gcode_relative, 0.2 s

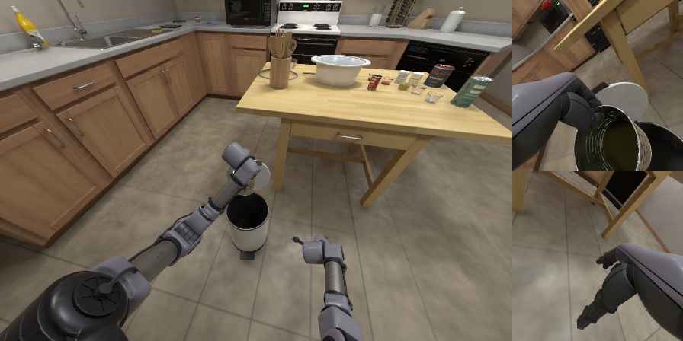R 615 95 354, 0 0 -100, 100 0 0, 96, tips 15 -12 123, 26 105 124, 5 106 125, -16 106 122, -40 102 103. L 552 508 635, 9 8 -99, -70 -70 -12, 0, tips 15 -41 123, 21 -52 126, 5 -54 123, -11 -50 121, -29 -50 109. Base. Head 48 46. Camera 214 59 1196, 46 52 -72, 74 -67 0

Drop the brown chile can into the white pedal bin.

T2 G91 G1 X-2.7 Y-5.3 Z-47.7 A-0.3 B0.4 C0.3 S0.2
